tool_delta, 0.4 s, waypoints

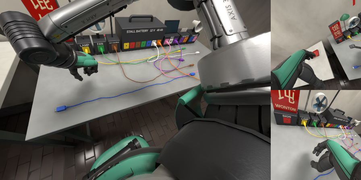R -180 300 262, -16 99 -1, 35 6 93, 23, tips 15 28 124, 24 66 125, 6 66 125, -10 40 66, -21 39 60. L -396 -51 43, 0 100 0, 56 0 -83, 96, tips 15 12 123, 21 -106 124, 4 -106 125, -13 -107 122, -28 -104 102. Base. Head -34 46. Camera 388, 10 82 56, 99 -12 0

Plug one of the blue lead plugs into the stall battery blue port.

R504396530499495445501t500500500i500501500m500500500r500500499l500500499 L500500500500500500500 B501500501
